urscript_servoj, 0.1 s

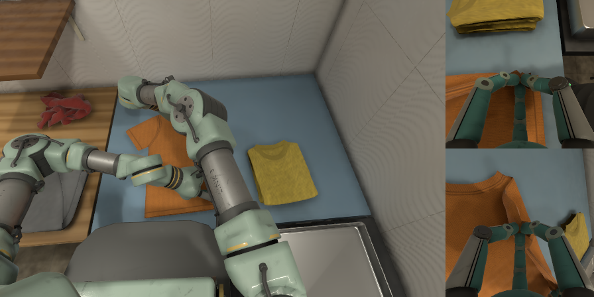R joints 95 -13 -128 49 -128 110 -21, 627 -60 80, 24 -62 -75, -73 -62 27, 2, tips 0 -9 143, 7 5 143, -7 5 143. L joints 73 18 -96 121 -140 57 -52, 354 -132 49, 4 -68 -73, -84 -41 34, 2, tips 0 10 143, 8 -4 142, -7 -4 142. Torso joints 301. Base. Camera 93 -147 729, 52 -1 -86, -3 -100 0
servoj([1.6648, -0.2324, -2.2258, 0.8554, -2.2408, 1.9279, -0.3595]) # right
rq_move(252) # right
set_thumb([0.000, -0.009, 0.143]) # right
set_index([0.007, 0.005, 0.143]) # right
set_middle([-0.007, 0.005, 0.143]) # right
servoj([1.2796, 0.3200, -1.6749, 2.1194, -2.4518, 0.9908, -0.9023]) # left
rq_move(251) # left
set_thumb([0.000, 0.010, 0.143]) # left
set_index([0.008, -0.004, 0.142]) # left
set_middle([-0.007, -0.004, 0.142]) # left
set_torso([0.301])
set_base([0.000, 0.000, 0.0000])

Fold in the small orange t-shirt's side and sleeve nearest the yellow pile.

servoj([1.5857, -0.3168, -2.2503, 0.7192, -2.3259, 1.9789, -0.4098]) # right
rq_move(211) # right
set_thumb([0.000, 0.013, 0.129]) # right
set_index([-0.020, -0.012, 0.119]) # right
set_middle([0.020, -0.012, 0.119]) # right
servoj([1.2192, 0.3673, -1.6615, 2.1348, -2.4941, 0.9206, -0.9064]) # left
rq_move(220) # left
set_thumb([0.000, -0.011, 0.130]) # left
set_index([-0.019, 0.011, 0.120]) # left
set_middle([0.018, 0.010, 0.120]) # left
set_torso([0.303])
set_base([0.000, 0.000, -0.0003])
